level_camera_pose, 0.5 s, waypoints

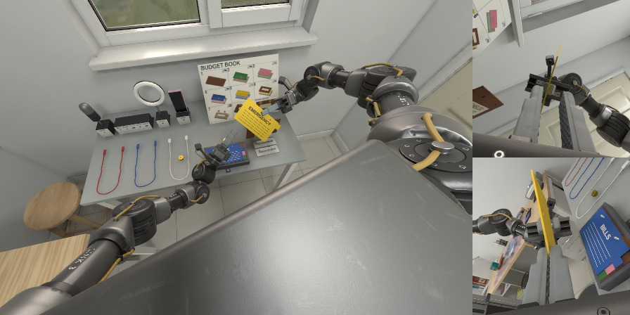R 115 499 509, -87 22 -44, -15 73 67, 1. L -12 534 431, 58 -38 72, 18 -80 -58, 19. Base. Camera 728, 0 86 51, 100 0 0
R529625377413522456485573567001 L497633358558462572518420442019 B500500500

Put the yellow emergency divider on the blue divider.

R523630369411515456483576562000 L498632359562459567517423438019
